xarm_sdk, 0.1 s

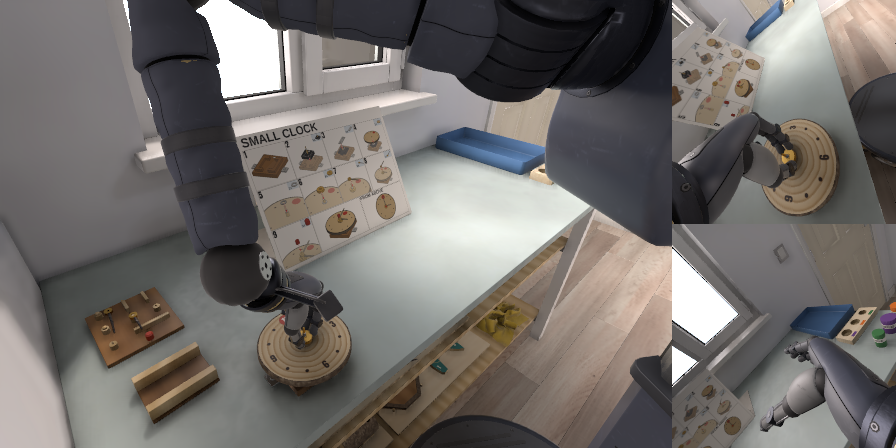R 435 -223 261, 36 88 -30, 92 -39 -3, 96, tips 15 -12 123, 21 106 124, 4 106 125, -13 107 122, -28 104 102. L 123 433 59, 1 0 -100, -83 55 -1, 16, tips 16 -30 124, 23 -60 125, 7 -62 125, -9 -40 61, -21 -39 55. Base. Camera -274 444 497, 84 -13 -52, -15 -99 0
right.set_servo_cartesian([434.8, -222.5, 261.1, -174.0, -72.4, 61.4])
right.set_gripper_position(850)
right.move_thumb(14.9, -12.0, 123.1)
right.move_index(21.1, 105.6, 124.2)
right.move_middle(3.9, 106.3, 125.3)
right.move_ring(-12.5, 106.7, 121.6)
right.move_little(-28.1, 104.4, 102.2)
left.set_servo_cartesian([122.8, 432.9, 58.7, -179.6, 0.0, -123.5])
left.set_gripper_position(142)
left.move_thumb(16.5, -29.8, 123.8)
left.move_index(23.5, -59.9, 125.5)
left.move_middle(6.7, -61.7, 124.7)
left.move_ring(-9.4, -40.3, 61.2)
left.move_little(-20.5, -39.2, 55.2)
base.move(0.0, 0.0, 0.0)

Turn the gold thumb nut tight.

right.set_servo_cartesian([434.9, -222.5, 261.0, -174.0, -72.4, 61.4])
left.set_servo_cartesian([123.5, 433.5, 58.6, -179.6, 0.0, -150.5])
left.set_gripper_position(2)
left.move_thumb(15.5, -42.8, 119.8)
left.move_index(22.5, -54.1, 123.7)
left.move_middle(5.6, -56.9, 122.9)
left.move_ring(-10.4, -40.2, 58.2)
left.move_little(-20.5, -39.1, 54.0)
